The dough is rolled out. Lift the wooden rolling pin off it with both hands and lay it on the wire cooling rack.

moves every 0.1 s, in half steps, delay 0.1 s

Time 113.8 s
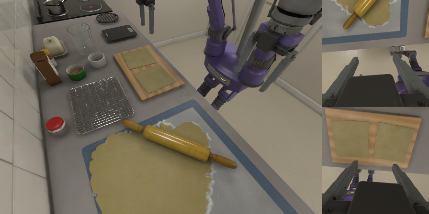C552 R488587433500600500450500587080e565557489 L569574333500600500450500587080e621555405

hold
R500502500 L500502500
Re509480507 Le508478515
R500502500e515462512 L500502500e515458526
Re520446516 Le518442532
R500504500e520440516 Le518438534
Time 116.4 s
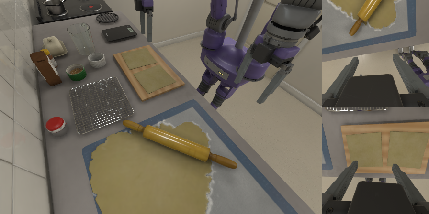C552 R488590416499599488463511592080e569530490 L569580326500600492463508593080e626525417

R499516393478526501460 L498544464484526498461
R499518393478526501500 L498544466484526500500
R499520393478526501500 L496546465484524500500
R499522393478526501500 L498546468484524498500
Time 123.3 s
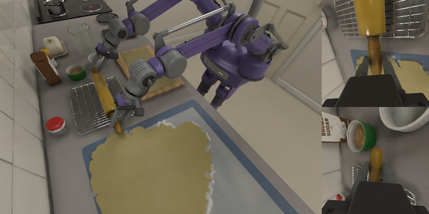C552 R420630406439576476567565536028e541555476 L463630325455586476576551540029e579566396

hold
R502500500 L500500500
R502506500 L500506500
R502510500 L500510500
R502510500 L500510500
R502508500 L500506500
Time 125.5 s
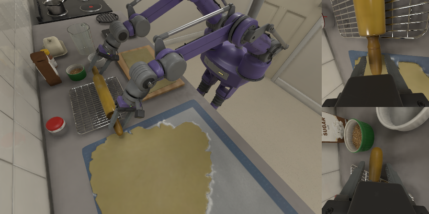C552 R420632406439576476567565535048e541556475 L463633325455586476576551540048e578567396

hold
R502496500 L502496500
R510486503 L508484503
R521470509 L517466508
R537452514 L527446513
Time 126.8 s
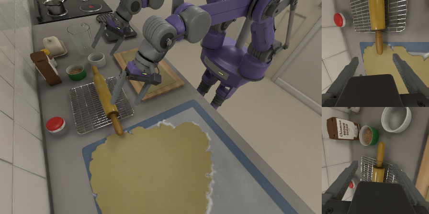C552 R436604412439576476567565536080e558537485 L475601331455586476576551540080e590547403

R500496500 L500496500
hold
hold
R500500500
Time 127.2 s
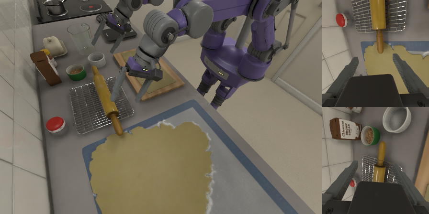C552 R436601412439576476567565536080e558536486 L475599332455586476576551540080e591547404

hold
hold
hold
hold
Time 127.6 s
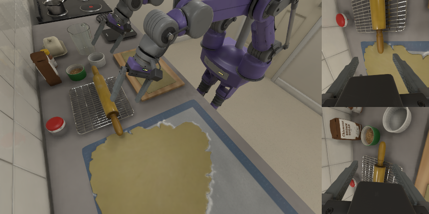C552 R436601412439576476567565536080e558536486 L475599332455586476576551540080e591547404

hold
hold
hold
hold
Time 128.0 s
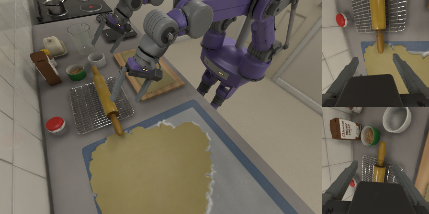C552 R436601412439576476567565536080e558536486 L475599332455586476576551540080e591547404

done
